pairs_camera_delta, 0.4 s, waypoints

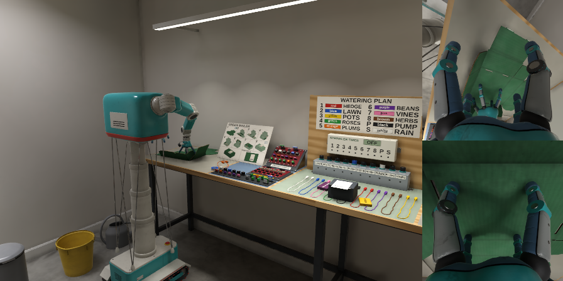R -193 125 2428, 2 98 20, -17 -19 97, 126, tips 0 -73 123, 73 0 123, 0 73 123, -73 0 123. L -415 -7 2457, 12 95 30, -57 -18 80, 126, tips 0 73 123, 72 0 123, 0 -73 123, -73 0 123. Base. Camera 1454, -2 -98 -20

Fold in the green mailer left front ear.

R: position x=+0 y=+11 z=+1 rotation rx=-0.1 ry=+0.0 rz=+0.0 thumb thumb_x=+0 thumb_y=+1 thumb_z=+0 index index_x=-1 index_y=+0 index_z=+0 middle middle_x=+0 middle_y=-1 middle_z=+1 ring ring_x=+1 ring_y=+0 ring_z=+1 | L: position x=-1 y=-1 z=+0 rotation rx=-0.1 ry=-0.4 rz=+0.3 thumb thumb_x=+0 thumb_y=+0 thumb_z=+0 index index_x=+0 index_y=+0 index_z=+0 middle middle_x=+0 middle_y=+0 middle_z=+0 ring ring_x=+0 ring_y=+0 ring_z=+0 | base forward=+0 left=+0 turn_left=+0.0
